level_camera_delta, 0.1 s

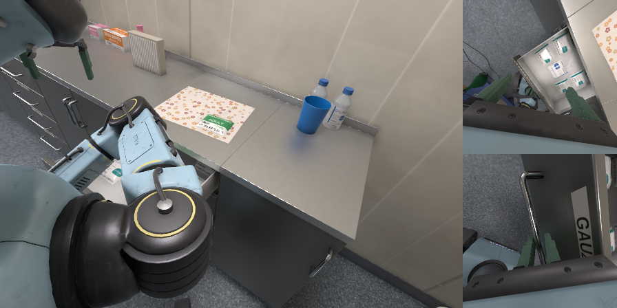R -353 616 336, 9 85 52, 47 -49 73, 19. L -402 270 547, 0 100 0, 97 0 22, 110. Camera 656, 8 67 74, 99 -12 0

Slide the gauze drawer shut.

R500500500500500500494 L500500500
